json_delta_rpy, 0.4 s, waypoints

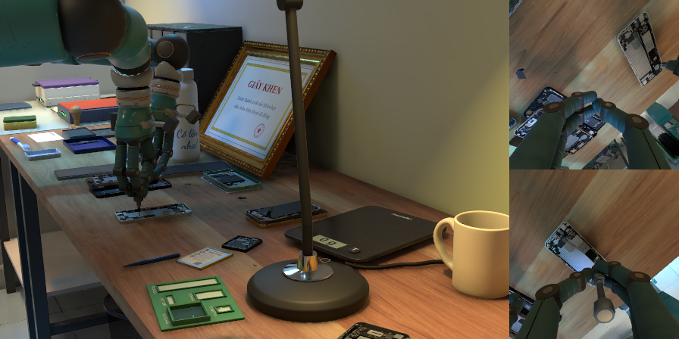R 517 -88 59, 0 0 -100, -73 -68 0, 3, tips 0 -9 145, 12 9 146, -12 13 145. L 580 46 55, -29 -12 -95, -70 -65 29, 0, tips 0 6 145, 12 -4 146, -12 -3 146. Base. Camera 172 -1256 391, 43 87 -25, 90 -45 -2

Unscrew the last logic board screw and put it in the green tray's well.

{"right": {"position": {"x": -0.3, "y": 0.5, "z": -2.0}, "rotation": {"roll": 0.1, "pitch": 0.0, "yaw": 1.2}, "grip": 0.00, "thumb": {"thumb_x": 0.0, "thumb_y": 19.8, "thumb_z": -10.8}, "index": {"index_x": 0.0, "index_y": -9.7, "index_z": -4.8}, "middle": {"middle_x": 0.0, "middle_y": -22.9, "middle_z": -10.9}}, "left": {"position": {"x": -0.6, "y": -0.1, "z": -0.9}, "rotation": {"roll": -0.4, "pitch": 0.0, "yaw": 0.1}, "thumb": {"thumb_x": 0.0, "thumb_y": -1.8, "thumb_z": -0.7}, "index": {"index_x": 0.0, "index_y": 1.5, "index_z": -0.8}, "middle": {"middle_x": 0.0, "middle_y": 1.5, "middle_z": -0.5}}, "base": {"forward": 0.5, "left": 0.0, "turn_left": 0.0}}
